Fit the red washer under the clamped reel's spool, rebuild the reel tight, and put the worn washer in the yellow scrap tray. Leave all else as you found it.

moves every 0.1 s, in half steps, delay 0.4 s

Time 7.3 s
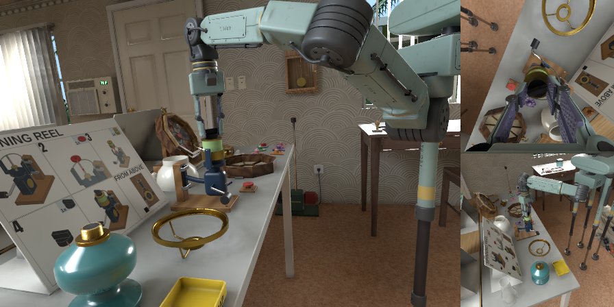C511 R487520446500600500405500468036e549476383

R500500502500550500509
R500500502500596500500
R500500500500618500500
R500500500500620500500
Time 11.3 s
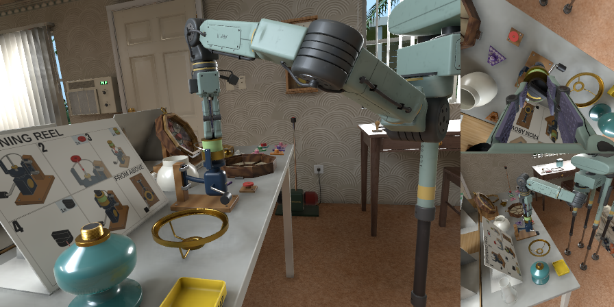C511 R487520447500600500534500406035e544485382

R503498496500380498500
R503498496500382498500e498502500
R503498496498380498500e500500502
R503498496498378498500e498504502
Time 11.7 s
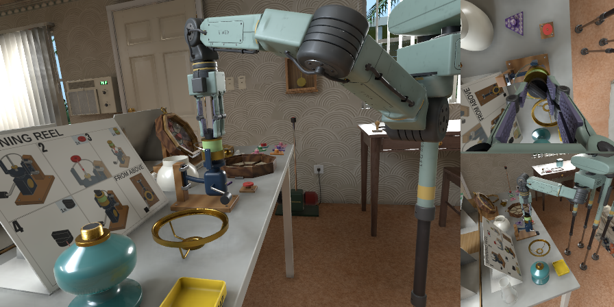C511 R486520447500600500594500466034e546480382

R505498497498380498500e502496502
R505498497498380498500e498502500
R504498499500380498500e500496502
R504498501500384498500e498502500
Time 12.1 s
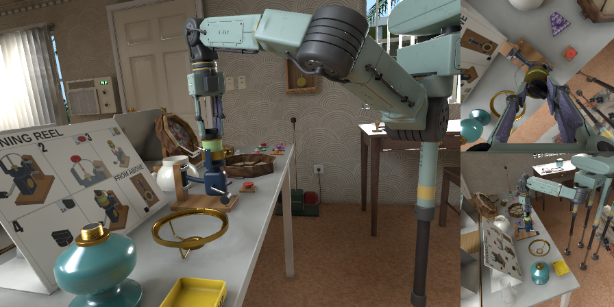C511 R486520447499600501585500553034e546480382

R502498500500380498500e500502500
R502498500500380500500e496508499
R502498500500382500500
R502498500500380500500e500502498
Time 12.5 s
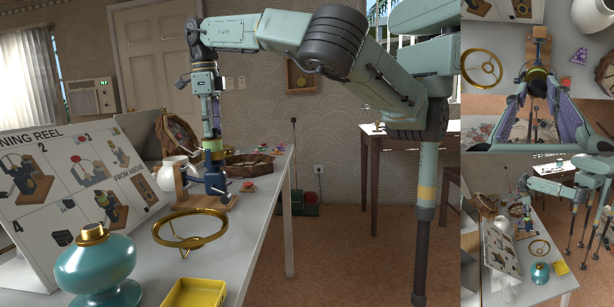C511 R486520446499600500512500599034e546480382

R502498500500380500500e500502498
R500498500500382500500e498504500
R500498500500380500500
R500498498500390500500e512480502
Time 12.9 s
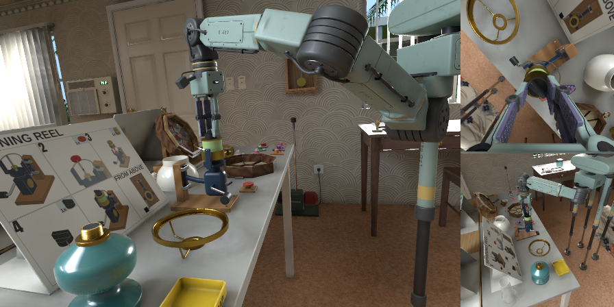C511 R486520447500600500430500571034e546480383

R500498498500428500500
hold
R502498498500496500500
hold
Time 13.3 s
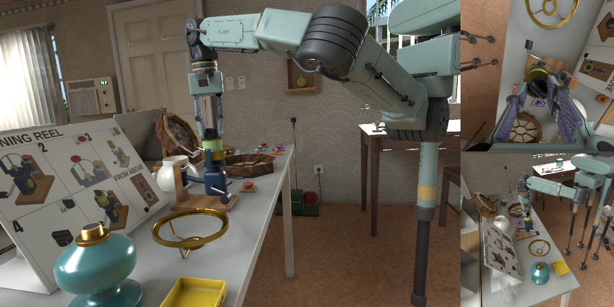C511 R486520447500600500400500491034e547479383

hold
R500500500500500500500
hold
hold
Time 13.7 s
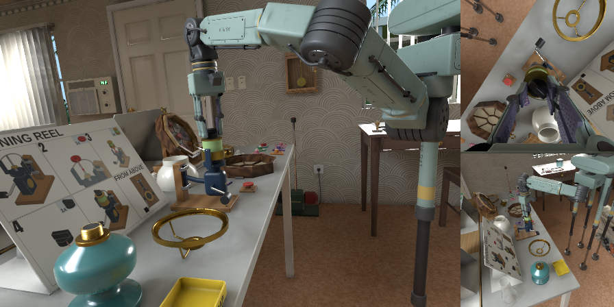C511 R486520447500600500408500460034e548477383

hold
R500500498500552500511
R500498498500602500500
R500500498500620500500
R500500500500620500500
R502500502500620500500
R500500500500620500500
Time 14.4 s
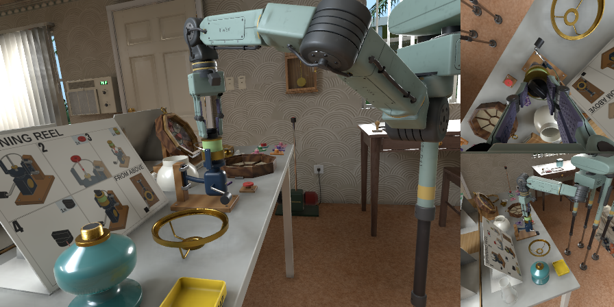C511 R486520447500600500404500473035e547479383

R500502500500620500500
R500502500500622500500e494514499
R500500500500620500500
R500498500500618500500e496508501
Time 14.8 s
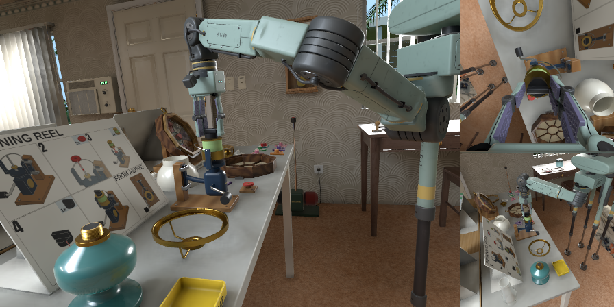C511 R487520447500600500419500558045e544485382

R500500500500618500500e502498498
R500500500500618500500
R500500500500618500500e504494499
R500502502502618500500
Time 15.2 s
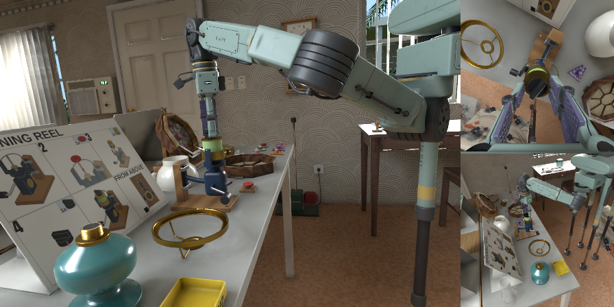C511 R487520446500600500495500600045e542490382

R500500500500620500500e504494499
R500500500500620500500e502496500
R500500500500620500500
R500500500500620500500e500500500
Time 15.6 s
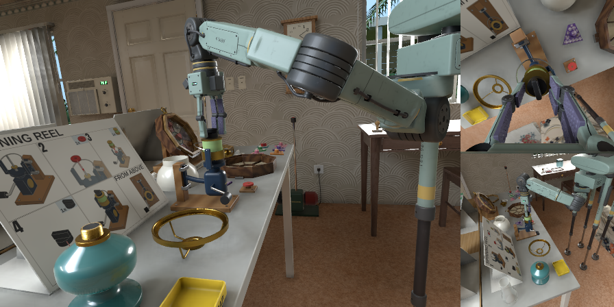C511 R486520447500600500574500567045e542490382

R498502500500620500500
R500500500500618500500e504492499
R500500500500620498500
R500498500500618500500e498504500
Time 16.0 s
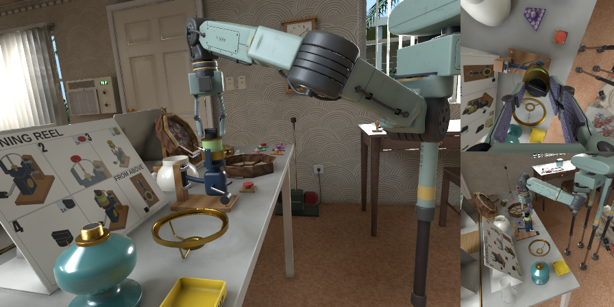C511 R487520446500600500599500484045e541490382

R500502500500618500500e502496498
R500500500500620500500
R500500500500620500500
R500502500500612500500
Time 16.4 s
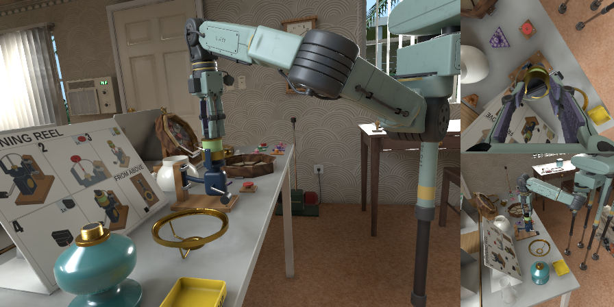C511 R486520446500600500549500413045e541490382

R500500500500570500500
hold
R500500500
hold
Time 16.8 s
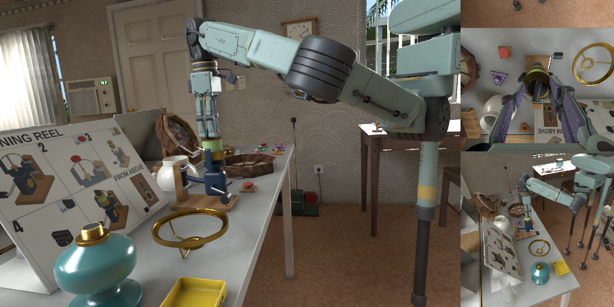C511 R486520447500600500462500407045e540492382

R500500500500492500484
R500500500500450500500
R500500500500406500500
R500500500500384500500e517468497
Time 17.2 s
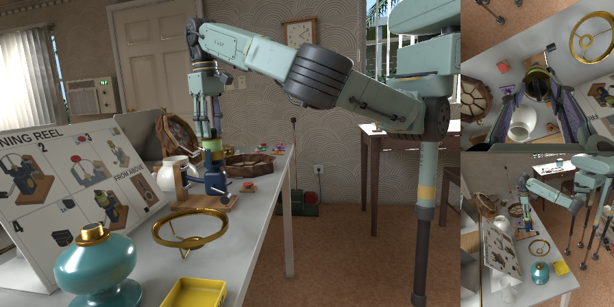C511 R486520447500600500436500423045e539494382

R500500498500380500500
R500500498500382500500
R500500498500380500500
R500500498500380500500
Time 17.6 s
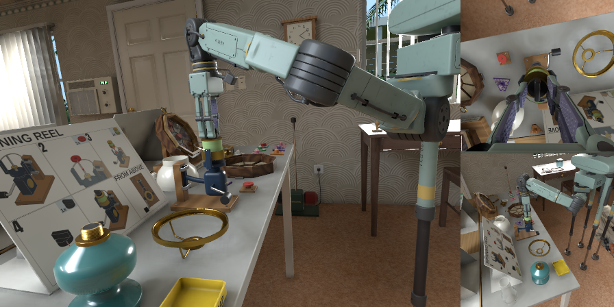C511 R486520447500600500466500406034e540492382

R500500498500380498500
R500500498498382498500e510480504
R503500496498380500500e508486503
R502500498498382500500e502498500
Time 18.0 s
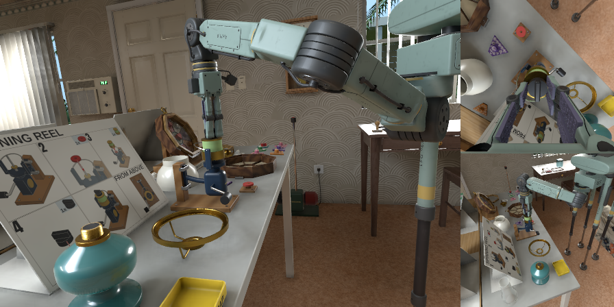C511 R486520447500600500553500415034e544485382

R502500498500382498500e500500500
R502500498500380498500e496506497
R504500499500384498500e500500500
R504500499498380498500e498504500
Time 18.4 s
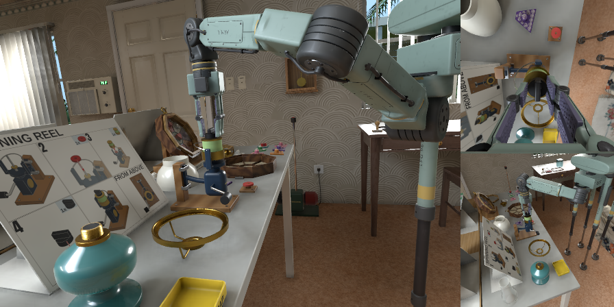C511 R486520447500600500599500489034e546480382

R504498499498380498500
R504498501500380498500e498502500
R504498501500380500500e500500500
R502498500500382500500e498504500
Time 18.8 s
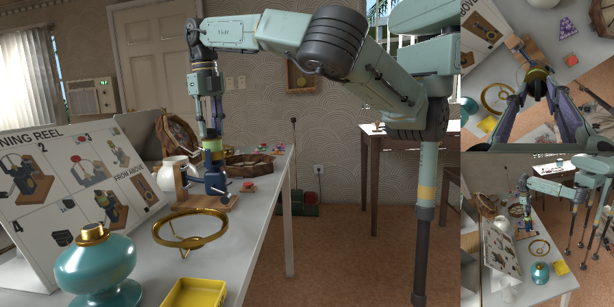C511 R486520447500600500572500569033e546480382

R502498500500384500500e502496502
R502498500500382500500e498502502
R502498500500380500500e498502500
R502498500500382498500e496504501
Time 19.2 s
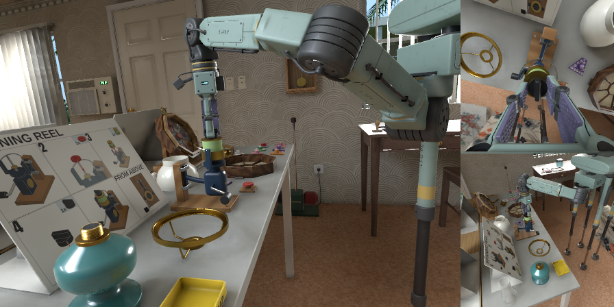C511 R486520446500600500489500599033e546480382

R500498500500384500500
R500498500500380500500
R500498500500388500500e509480506
R500498500500430500500
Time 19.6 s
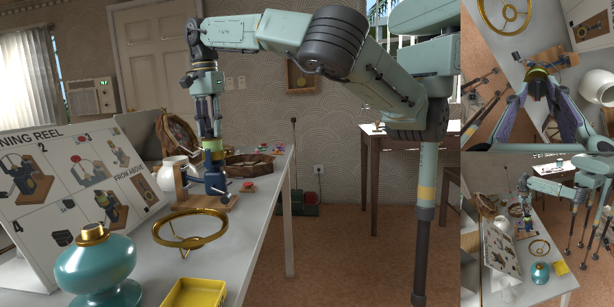C511 R486520446500600500416500554033e546481382

R500498498500476500500
hold
hold
R500498500500550500511
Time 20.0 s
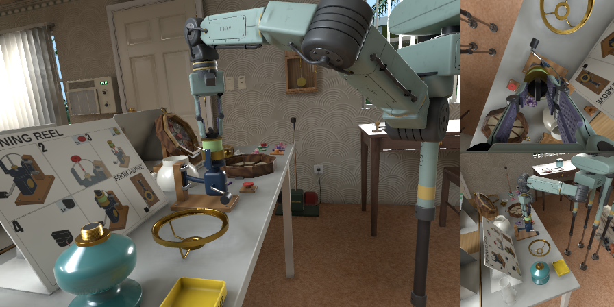C511 R486520447500600500404500470033e548477383

R500498500500598500500
R500500500500616500500
R500502500500616500500e478538496
R500502500500618500500
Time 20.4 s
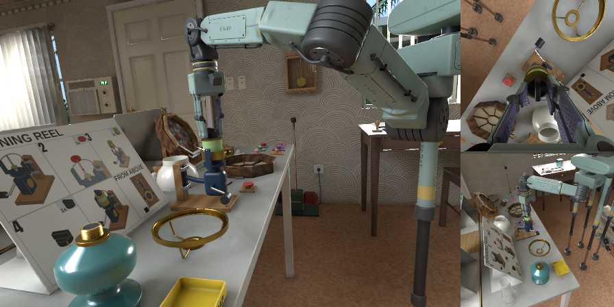C511 R486520447500600500408500460033e548477383

R500500500500618500500
R500500500500618500500
R500500500500618500500
R500500500500616500500e498504502
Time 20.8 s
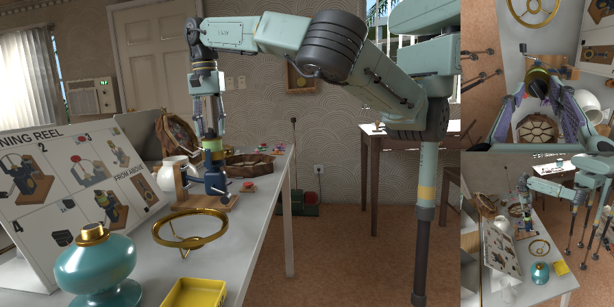C511 R486520446500600500407500537045e545484382

R500500500500614500500
R500500500500616502500e504492501
R500502502500618500500
R500498500500616500500e500500500
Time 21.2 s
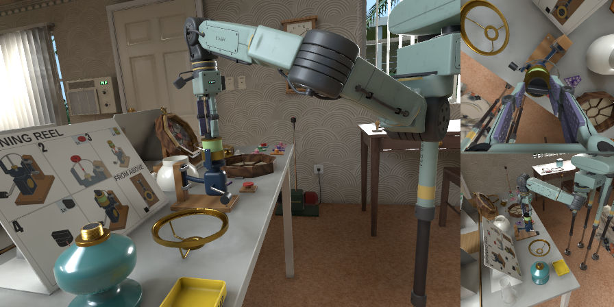C511 R486520446500600500470500595045e541490382

R500500500500618500500e502498498
R500500500500618500500e500500500
R500500500500614500500e502496498
R500500500502616500500
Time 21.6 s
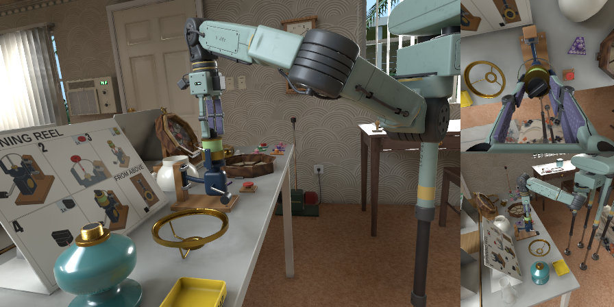C511 R486520446500600500553500585045e542489382

R500500500500618500500e500500500
R500502500500616500500e502496500
R500500500500614500500e500498502
R500500500500616500500e502496500
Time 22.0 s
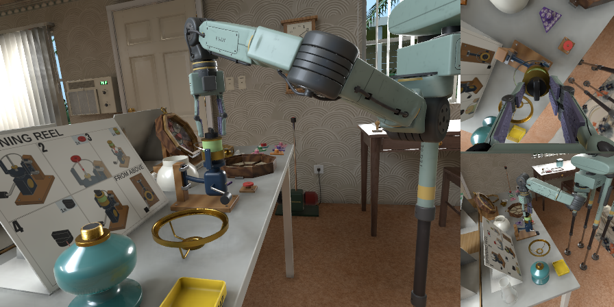C511 R486520447500600500599500514045e542489382

R500500500500608500500
R500498500500566500500
R500500500500522500500
R500500500500504500500
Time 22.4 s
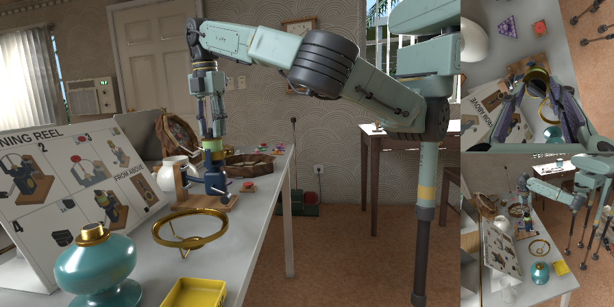C511 R487520446500600500574500432045e542489382

hold
hold
R500500500500450500484
R500500500500402500500
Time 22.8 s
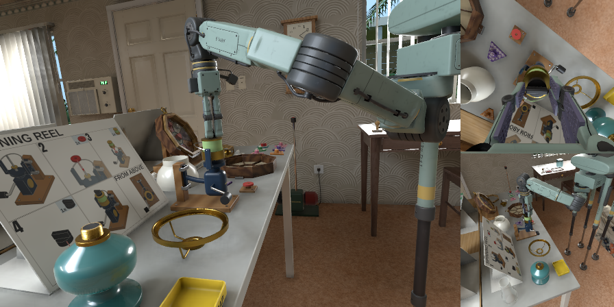C511 R486520446500600500531500405045e541490382

R500500500500384500500
R500500498500382500500
R500500498500382500500e520462503
R500500498500384498500
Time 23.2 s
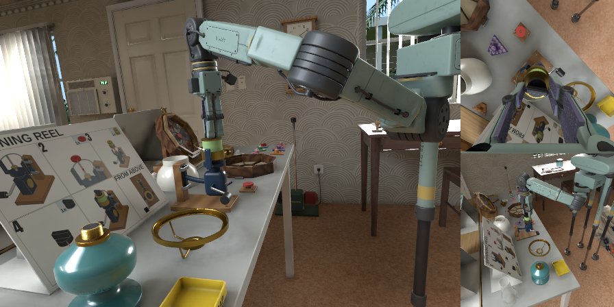C511 R486520446500600500553500415041e542490382

R503500496500384498500e506488501
R503500496498386500500
R503500496498382498500e498502500
R503500496500384498500e498502500
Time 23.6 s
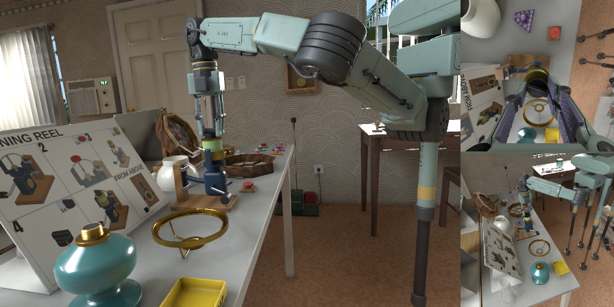C511 R486520447500600500599500486037e545483382

R502500498500382500500e498506498
R504500499498382500500
R504500499500386498500e498502500
R504500499500386498500e498502498
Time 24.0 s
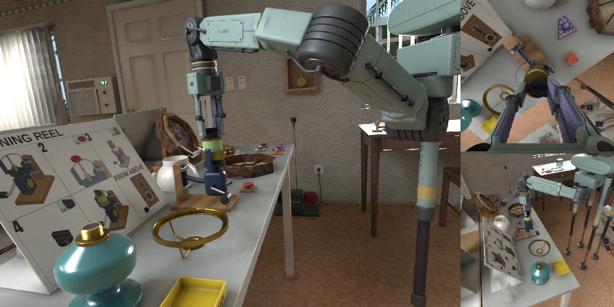C511 R486520447500600500575500566036e546480383

R504500499500386498500e496506499
R504500501500386500500e502498500
R504500501500384498500e498504500
R502500500500384498500e500498500
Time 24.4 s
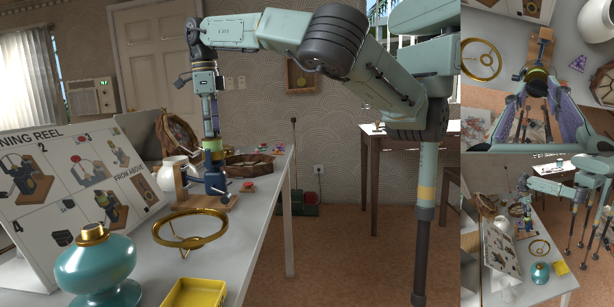C511 R486520447500600500496500600036e546480382

R502500500500382498500e498504500
R502500500500384500500e502496502
R502500500500384500500
R502500500500392500500
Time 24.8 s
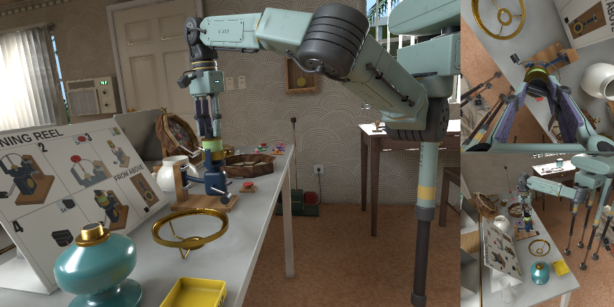C511 R486520446500600500422500562036e546480382

R502500500500434498500
R500500500500476498500
hold
hold
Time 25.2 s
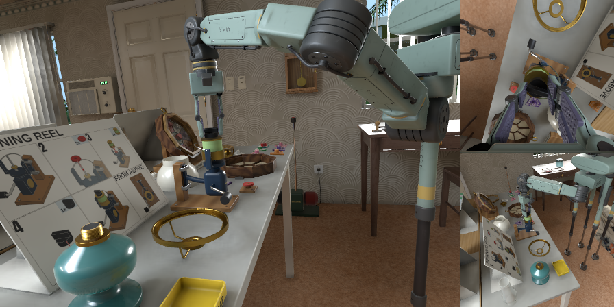C511 R486520446500600500402500480036e548478383

R500500500500518500510
R500500500500540500508
R500500500500570498500
R502500500500598498500
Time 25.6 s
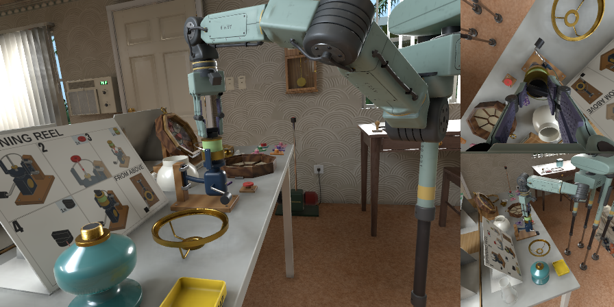C511 R486520446500600500408500461036e549475383

R500500500500610500500e479538494
R500500500500614500500
R500500500500614500500
R500500500500614500500
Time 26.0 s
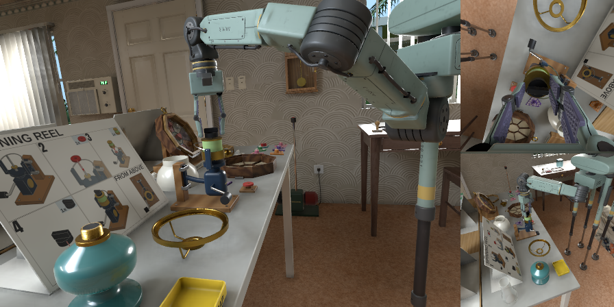C511 R486520447500600500400500500045e548478383

R500500500500612500500
R500500500500614500500
R500500500500614500500e498504500
R500500502500612500500
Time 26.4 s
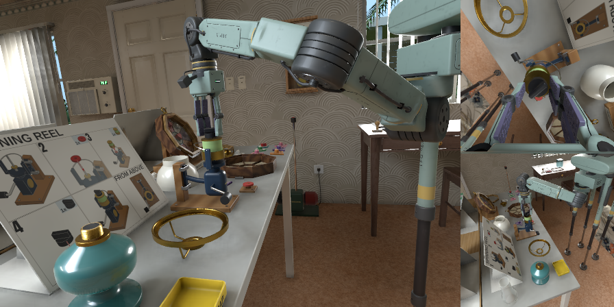C511 R486520446500600500434500575045e544485382

R500500500500612502500e504494499
R500502500502612500500
R500500500500612500500e502498500
R500500500500614500500e502494500
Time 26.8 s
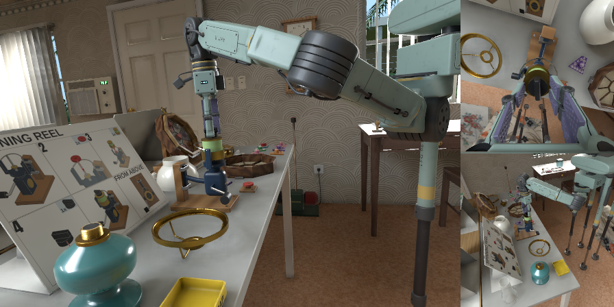C511 R486520446500600500513500599045e542489382

R500498500500616500500
R500500500500614500500e500498500
R498502500500612500500e502496500
R500500500500614500500e500502500
